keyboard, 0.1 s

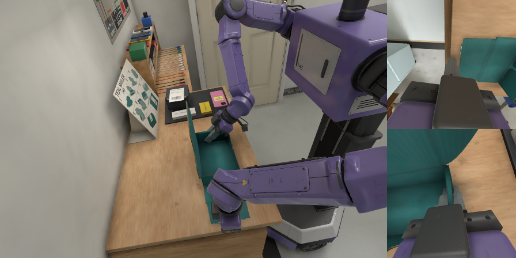R -32 614 607, -69 72 -4, -10 -4 99, 13. L 14 621 243, 0 100 0, 4 0 100, 0. Base. Camera 642, -10 67 73, 99 15 0

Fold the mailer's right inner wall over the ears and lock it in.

R> x8
